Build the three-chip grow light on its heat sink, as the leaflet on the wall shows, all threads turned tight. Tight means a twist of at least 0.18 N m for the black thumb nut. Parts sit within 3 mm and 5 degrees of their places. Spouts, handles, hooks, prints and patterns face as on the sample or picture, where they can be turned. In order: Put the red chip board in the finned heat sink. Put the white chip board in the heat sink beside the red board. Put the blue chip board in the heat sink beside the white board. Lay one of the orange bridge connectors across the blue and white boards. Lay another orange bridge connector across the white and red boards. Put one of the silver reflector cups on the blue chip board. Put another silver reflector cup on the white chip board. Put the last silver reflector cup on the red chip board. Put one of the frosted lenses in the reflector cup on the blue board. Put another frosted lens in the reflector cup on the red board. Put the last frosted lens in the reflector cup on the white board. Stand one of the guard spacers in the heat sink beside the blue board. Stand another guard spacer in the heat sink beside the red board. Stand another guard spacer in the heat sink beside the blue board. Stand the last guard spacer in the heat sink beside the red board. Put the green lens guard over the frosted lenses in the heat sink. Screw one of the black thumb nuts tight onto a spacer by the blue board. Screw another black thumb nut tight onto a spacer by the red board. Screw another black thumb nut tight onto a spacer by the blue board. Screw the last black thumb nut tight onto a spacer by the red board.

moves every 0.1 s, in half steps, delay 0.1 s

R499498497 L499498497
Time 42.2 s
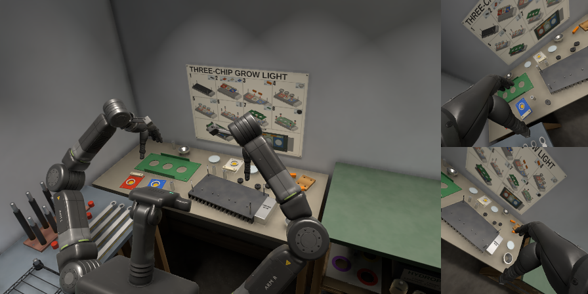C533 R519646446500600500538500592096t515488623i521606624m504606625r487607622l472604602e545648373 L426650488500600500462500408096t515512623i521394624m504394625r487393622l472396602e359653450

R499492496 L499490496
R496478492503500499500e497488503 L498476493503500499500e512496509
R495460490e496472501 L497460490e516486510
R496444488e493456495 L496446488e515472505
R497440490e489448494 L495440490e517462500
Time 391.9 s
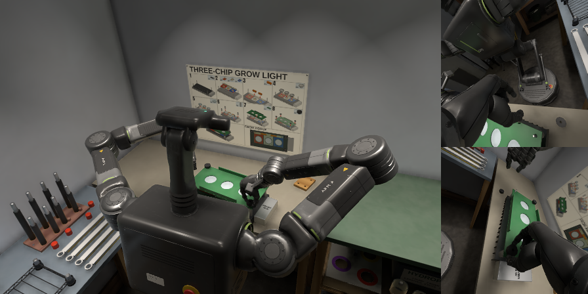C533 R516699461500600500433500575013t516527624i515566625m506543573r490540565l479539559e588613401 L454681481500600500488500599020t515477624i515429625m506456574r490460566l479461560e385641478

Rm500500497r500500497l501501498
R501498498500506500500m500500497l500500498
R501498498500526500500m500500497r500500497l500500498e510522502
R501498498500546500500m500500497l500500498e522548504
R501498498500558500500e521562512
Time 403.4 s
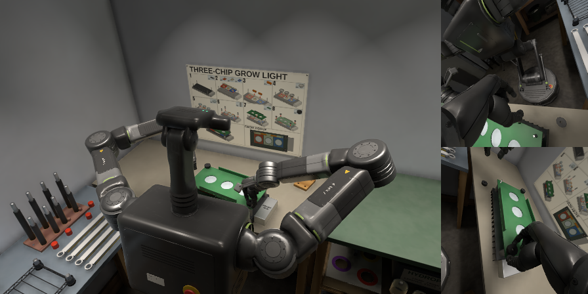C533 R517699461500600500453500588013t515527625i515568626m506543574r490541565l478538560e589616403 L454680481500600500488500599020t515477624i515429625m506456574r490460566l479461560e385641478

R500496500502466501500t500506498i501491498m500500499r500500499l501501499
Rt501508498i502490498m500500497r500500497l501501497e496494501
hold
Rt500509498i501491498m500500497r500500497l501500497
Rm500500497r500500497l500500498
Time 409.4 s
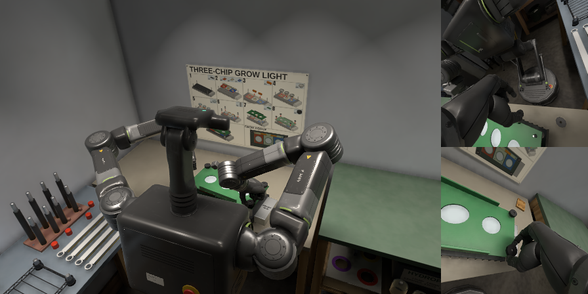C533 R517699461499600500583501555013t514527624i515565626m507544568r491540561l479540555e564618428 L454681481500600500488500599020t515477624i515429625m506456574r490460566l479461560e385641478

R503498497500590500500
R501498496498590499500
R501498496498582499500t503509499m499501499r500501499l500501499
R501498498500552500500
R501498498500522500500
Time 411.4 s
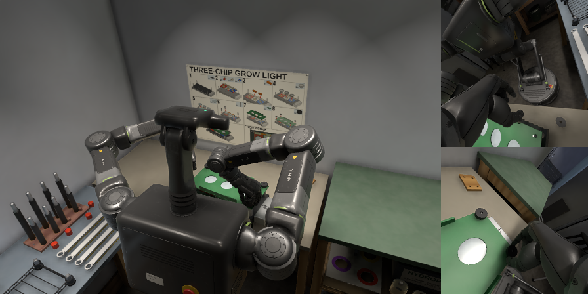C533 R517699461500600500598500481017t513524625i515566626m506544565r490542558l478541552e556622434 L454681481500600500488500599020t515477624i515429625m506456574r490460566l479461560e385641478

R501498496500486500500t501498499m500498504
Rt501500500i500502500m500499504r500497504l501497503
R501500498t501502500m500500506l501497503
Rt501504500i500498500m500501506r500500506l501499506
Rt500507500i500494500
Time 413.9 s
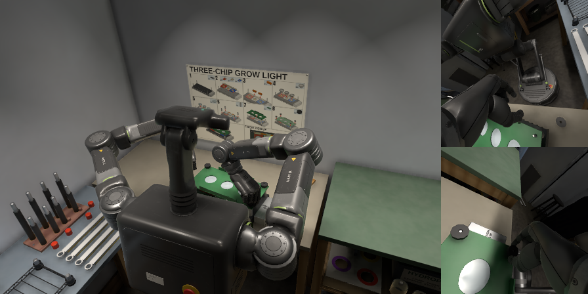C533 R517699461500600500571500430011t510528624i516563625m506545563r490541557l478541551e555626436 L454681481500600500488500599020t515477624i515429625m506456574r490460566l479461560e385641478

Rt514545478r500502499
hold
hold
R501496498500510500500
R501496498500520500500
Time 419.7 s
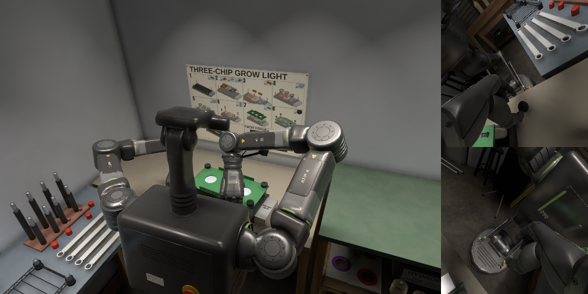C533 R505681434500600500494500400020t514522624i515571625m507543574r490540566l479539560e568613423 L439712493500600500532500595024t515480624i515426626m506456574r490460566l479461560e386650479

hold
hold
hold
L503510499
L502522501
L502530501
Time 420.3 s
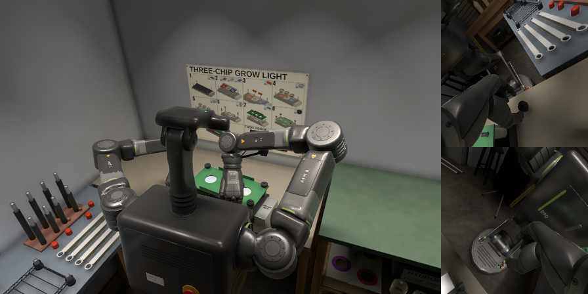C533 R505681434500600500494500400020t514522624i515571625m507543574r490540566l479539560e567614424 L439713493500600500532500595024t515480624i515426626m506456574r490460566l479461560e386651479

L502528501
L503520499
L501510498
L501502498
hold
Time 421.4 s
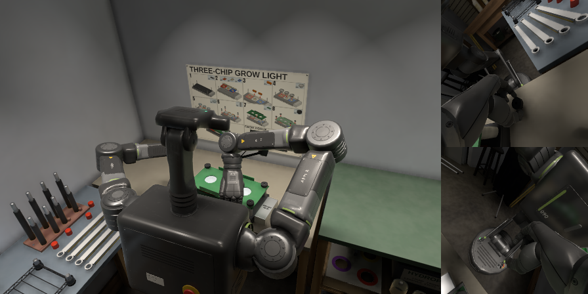C533 R505681434500600500494500400020t514522624i515571625m507543574r490540566l479539560e567614424 L440719494500600500532500595018t515476624i515430626m506456574r490460566l479461560e388653480

Lt500497501i500506500
Lt500499500i500501500
Lt500496499i500505499l500500499
Lt500492497i501509497m500500497r500499498l500500498
Lt501489497i502512496r500500497l501500497
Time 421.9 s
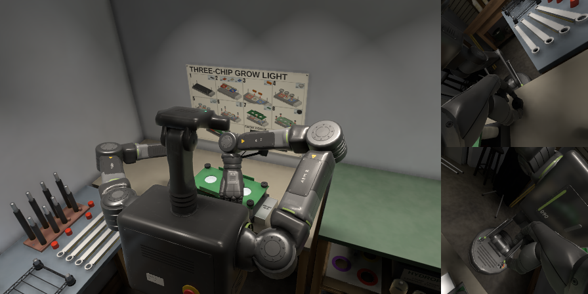C533 R505681434500600500494500400020t514522624i515571625m507543574r490540566l479539560e567614424 L440719494500600500532500595014t515474625i515435626m506456574r490460566l479461559e388653480

Lm500500497
Lt501487497m500500497r500500497l501500497
Lm500500497r500500497
Lm500500497l500500497
Lt501488497i501511497m500500497r500500497
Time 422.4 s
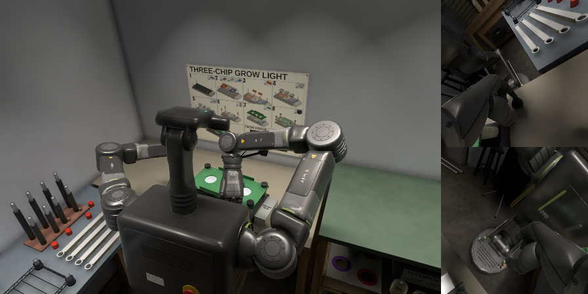C533 R505681434500600500494500400020t514522624i515571625m507543574r490540566l479539560e567614424 L440719494500600500532500595013t515474624i516436625m507456569r491460561l480461555e388653480

hold
Lm500500497r500499497l500499498
hold
L503496497m500500497r499499498
hold
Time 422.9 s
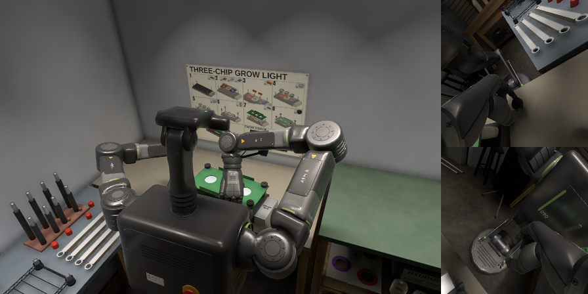C533 R505681434500600500494500400020t514522624i515571625m507543574r490540566l479539560e567614424 L440719494500600500532500595012t515473624i515436625m507456565r491459557l479460552e388653480

L503496497m500499498r499499499l500499499
hold
hold
L501482498r500498499l500499499
L503464497502498501500
L511436500502494501500
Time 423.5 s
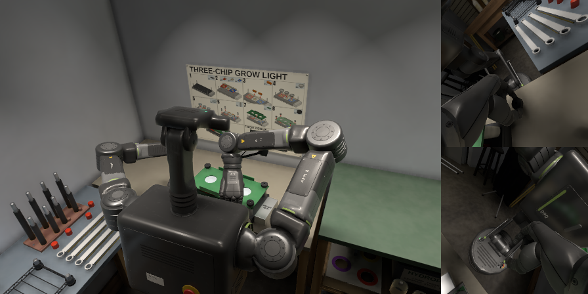C533 R505681434500600500494500400020t514522624i515571625m507543574r490540566l479539560e567614424 L440717494500600500532500595013t515473624i515436625m507455562r490458556l478459551e388653480

L523418502500490500500e511466506
L538404506500484500500
L552404508500478500500
L560404509500476500500
L559412509500476500500
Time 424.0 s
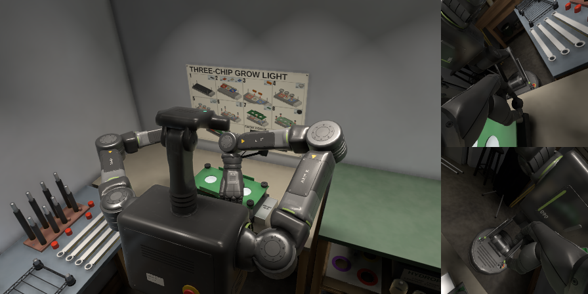C533 R505681434500600500494500400020t514522624i515571625m507543574r490540566l479539560e568614424 L448697496500600500519499598013t515473624i515436625m507455562r490457556l478458551e391646481

L547444506500480500500e535474510
L535478504500484500500
L518502502
L506510500
L501508498
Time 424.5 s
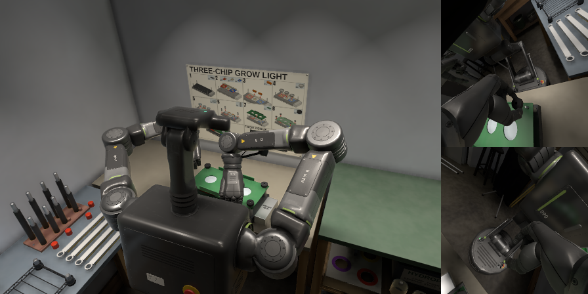C533 R505681434500600500494500400020t514522624i515571625m507543574r490540566l479539560e567614424 L457688497500600500506500600013t515473624i515436625m507455562r490457556l478458551e398641484

L501506496
L501502496
hold
L501500498
hold
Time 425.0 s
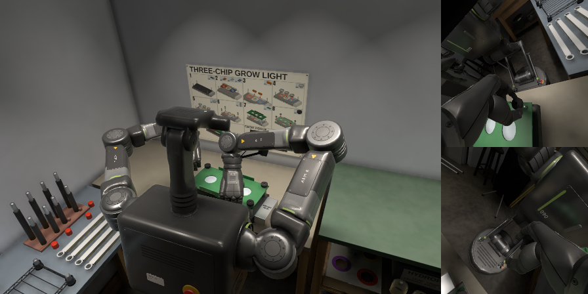C533 R505681434500600500494500400020t514522624i515571625m507543574r490540566l479539560e567614424 L457690497500600500506500600013t515473624i515436625m507455562r490457556l478458551e397642484

L501498498
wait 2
L501504498
L501512498
L501520498
L500520500
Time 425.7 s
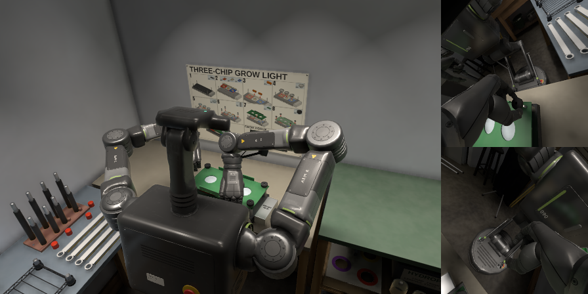C533 R505681434500600500494500400020t514522624i515571625m507543574r490540566l479539560e567614424 L457691497500600500506500600013t515473624i515436625m507455562r490457556l478458551e397643484

L500518500501500503500
L501512498
L501508496
L501508496
L501506498
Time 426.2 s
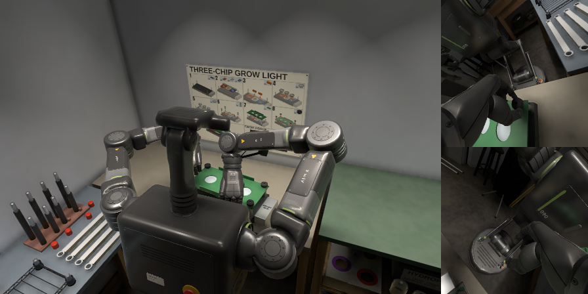C533 R505681434500600500494500400020t514522624i515571625m507543574r490540566l479539560e567614424 L457696498499600501506500600013t515473624i515436625m507455562r490457556l478458551e398645484

L501504498
hold
hold
hold
L501500498t501490498i502510498
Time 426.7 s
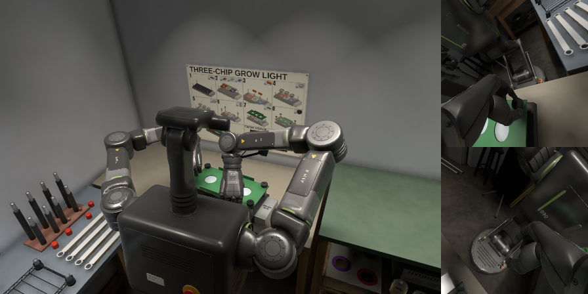C533 R505681434500600500494500400020t514522624i515571625m507543574r490540566l479539560e567614424 L457697498499600501506500600013t515473624i515436625m507455562r490457556l478458551e398645484

L501504498t501491498
L501506498i501509498
L501506498t501494499i501507499
L501504498500502500500t500498500i500502500
Lt500501500i501500500
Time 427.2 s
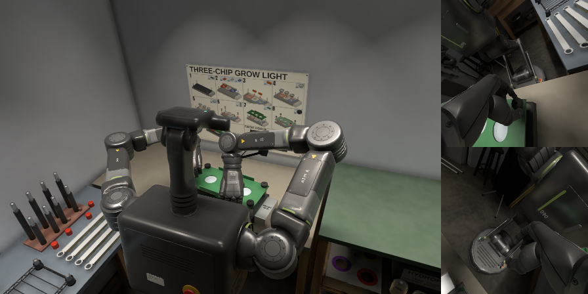C533 R505681434500600500494500400020t514522624i515571625m507543574r490540566l479539560e567614424 L457699498499600501506499600013t515473624i515435626m507455562r490457556l478458551e398646484

L501500498500502500500t500501500i500499500
Lt500502500i500498500
Lt500503500i500498500
Li500498499
L499494497500498500500t500501500
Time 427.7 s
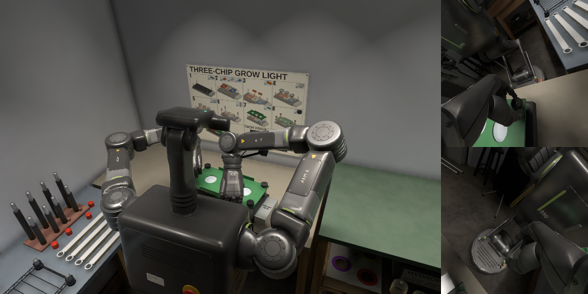C533 R505681434500600500494500400020t514522624i515571625m507543574r490540566l479539560e567614424 L457699498499600500507500600018t515476624i515432626m507455562r490457556l478458551e398646484

L499492497501490498500i500497500m500501504r500502504l500501503
L501494498501452498500i500498500m500502507r500501504e466496488
L503496499500412500500m500501508r500502507l501502506
L500496500500386500500m500500507l501501503e417498465
L501498498500382500500m500500505r500500504l500500502
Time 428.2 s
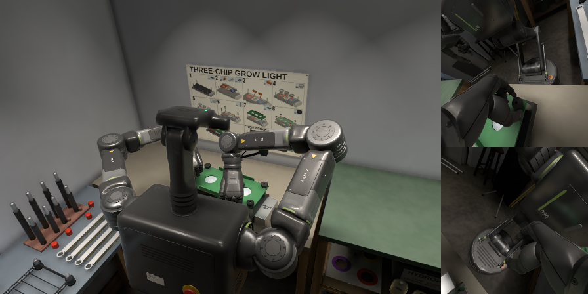C533 R505681434500600500494500400020t514522624i515571625m507543574r490540566l479539560e567613424 L457698498499600500468499595019t515477624i515430625m507457570r490459561l478460555e392646482

L501496498501382498500m500500502r500500502l500500502
L503496499501382498500m500500502r500500502e411496442
L501496498501384498500
L501498498501388498500r500500502l500500502
L501498498501400498500
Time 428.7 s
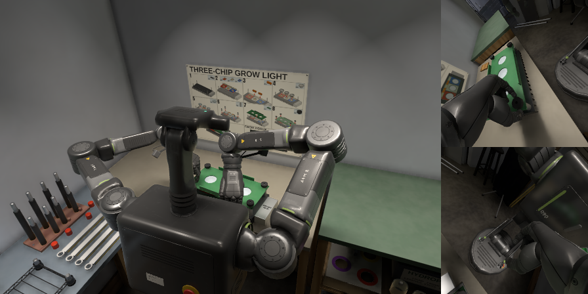C533 R505681433500600500494500400020t514522624i515571625m507543574r490540566l479539560e568614424 L457698498499600500403499524019t515477624i515429625m507457574r490459565l478460558e371645469

L503496499501410498500
L503496499501414498500l501500501e479488477
L501498496500414500500
L501498498500416500500
L501498498500414500500
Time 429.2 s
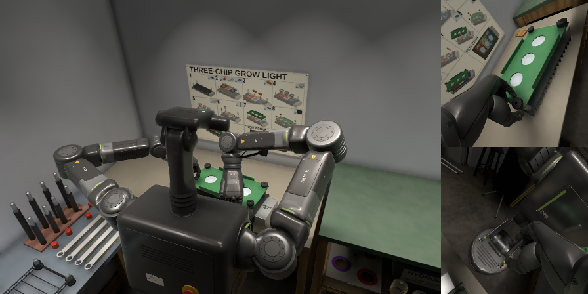C533 R505681434500600500494500400020t514522624i515571625m507543574r490540566l479539560e568614424 L457698498499600500414500449019t515477624i515429625m507457574r490459566l479461560e362644462

L502496501500408500500
L502496501500402500500
L502496501500394500500
L501498498502386501500
L501498498501382503500
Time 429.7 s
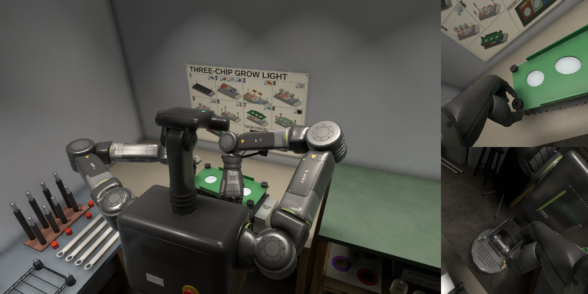C533 R505681434500600500494500400020t514522624i515571625m507543574r490540566l479539560e568614424 L457698499501600499479499402019t515477624i515429625m507457574r490459566l479461560e370642469

L501498498499380502500e613488563
L501498498499380502500e612464549
L499498496499380502500t500499500i499501500e609438533
L499498496499380504500t500495500i499504500e604420519
Re500500500 L499496496499382504500e596416505
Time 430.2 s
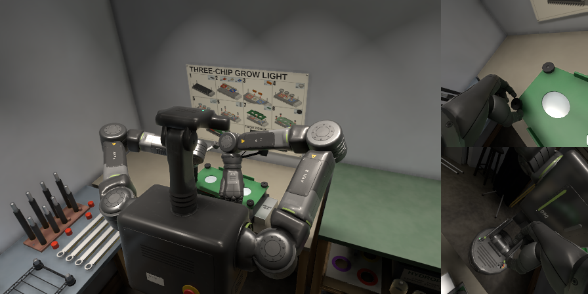C533 R505681434500600500494500400020t514522624i515571625m507543574r490540566l479539560e567614424 L457699498501600500572499430018t515476624i515430625m507457574r490459566l479461560e396636482

L499494497499416502500t500496500i500505500e564442500
L498494499500460500500t501501500i501505500
L498496499i500503500
Lt502495499i501504499m499500499r500500499l500500499
Lt502489498i501505498m500500497r500500497l500500497
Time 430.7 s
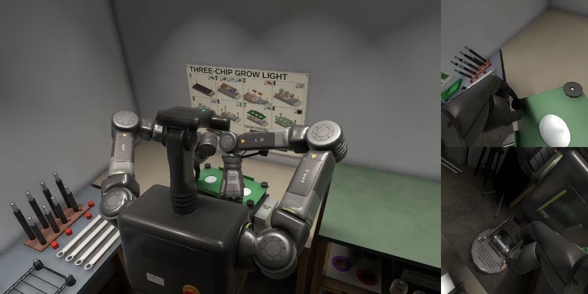C533 R505681434500600500494500400020t514522624i515571625m507543574r490540566l479539560e567613424 L457698498500600500596500471015t514476625i515435626m507457574r490459566l479461560e409624483

L503498499500516500500
L503498499500554500500i500505499m500500497r500500497l501500497e477486492
L500498500500590500500m500500497r500500497l501500498
L498498499502608501500t501492498i501507498m500500497r500500497l500500498
L498498499502610501500i501507498m500500497r500500497l500500498e420496475
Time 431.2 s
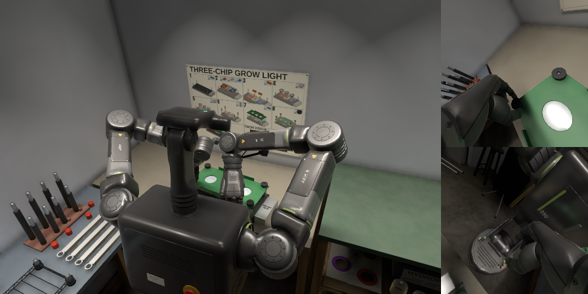C533 R505681433500600500494500400020t514522624i515571625m507543574r490540566l479539560e567614424 L457698498500600499575500434013t515473624i515435625m507456570r490459562l479460556e405623481

L500498500500610500500
L501498498500608500500i501505499m500500497r500499497l500499498
L503498499500610500500
L501496498501610498500e390552445
L501498498501608498500t499492499m500499498r499499499l500499499
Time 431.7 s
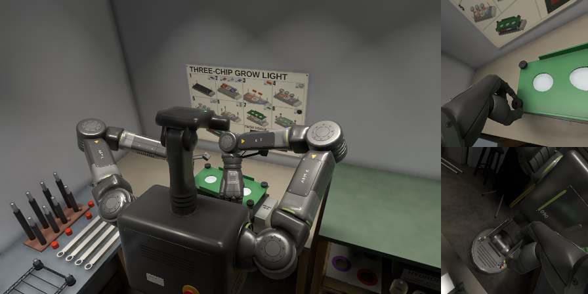C533 R505681434500600500494500400020t514522624i515571625m507543574r490540566l479539560e567613424 L457698498499600500490499400013t516474624i515435625m507456566r490459558l478459553e382626473

L501498498501602498500
L503496499501594498500
L501498498498584499500e467516473
L501498498498580499500
L503498499501576498500e491516495
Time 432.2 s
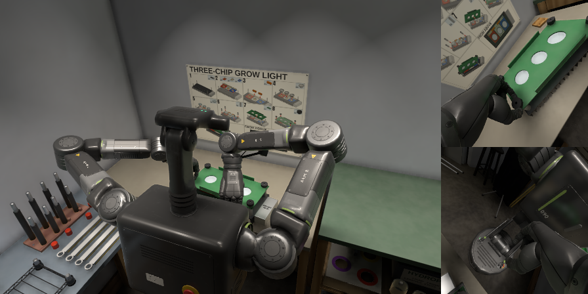C533 R505680434500600500494500400020t514522624i515571625m507543574r490540566l479539560e567613424 L457698498499600500421499439013t515473625i515434625m507455564r489458558l478459552e364635462

L503498499501576498500
L501498498501580498500
L501496498500586500500
L501498498500588500500t498493498i501507498
L501498498500598500500
